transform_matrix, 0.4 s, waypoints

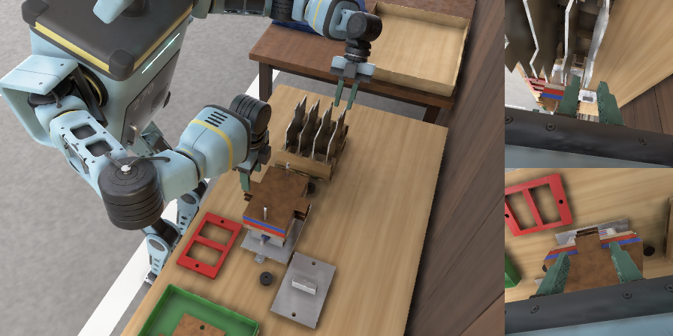R 436 -115 181, 0 -1 -100, 2 100 -1, 56. L 577 208 199, 0 -53 -85, 100 -1 0, 24. Base. Camera 714 -720 1005, -27 59 -77, 92 39 -2
right matrix: -1.000 0.016 -0.003 0.436 0.016 1.000 -0.010 -0.115 0.003 -0.010 -1.000 0.181; gripper: 0.056
left matrix: 0.014 1.000 -0.004 0.577 0.845 -0.013 -0.534 0.208 -0.534 0.004 -0.845 0.199; gripper: 0.024
base: 0.000 0.000 0.000

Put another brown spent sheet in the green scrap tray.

right matrix: -1.000 0.018 -0.012 0.435 0.018 1.000 -0.004 -0.117 0.011 -0.004 -1.000 0.148
left matrix: 0.013 1.000 -0.004 0.577 0.845 -0.013 -0.534 0.208 -0.534 0.004 -0.845 0.199
